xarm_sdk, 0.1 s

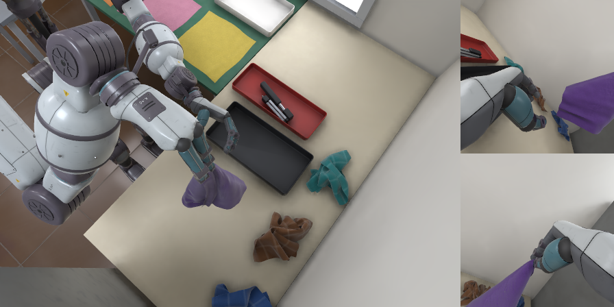R 639 -63 517, 52 -5 -85, 85 -8 52, 0, tips 19 51 153, 31 62 155, 6 62 155. L 526 82 134, 63 -77 -13, -77 -64 1, 50, tips 21 -23 153, 29 -94 155, 6 -94 154. Base. Camera 784 -165 1047, -22 27 -94, 78 63 0
right.set_servo_cartesian([639.1, -63.2, 517.2, 148.6, 0.0, 84.5])
right.set_gripper_position(0)
right.move_thumb(18.7, 50.8, 153.2)
right.move_index(31.1, 62.0, 154.8)
right.move_middle(6.2, 62.4, 154.8)
left.set_servo_cartesian([525.8, 82.2, 134.1, 177.5, -82.5, -48.1])
left.set_gripper_position(360)
left.move_thumb(21.4, -22.8, 153.4)
left.move_index(29.5, -93.7, 154.6)
left.move_middle(5.8, -93.5, 154.3)
base.move(0.0, 0.0, 0.0)

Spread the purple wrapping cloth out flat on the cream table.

right.set_servo_cartesian([639.3, -61.5, 520.2, 148.4, -0.1, 84.8])
right.move_thumb(22.9, 69.4, 146.7)
right.move_index(29.1, 48.6, 149.4)
right.move_middle(5.8, 56.8, 151.7)
left.set_servo_cartesian([526.9, 82.6, 133.2, 177.0, -82.7, -47.1])
left.set_gripper_position(362)
left.move_thumb(21.7, -22.0, 153.3)
left.move_index(29.4, -93.9, 154.6)
left.move_middle(5.5, -93.1, 154.3)
base.move(0.1, 0.2, 0.0)
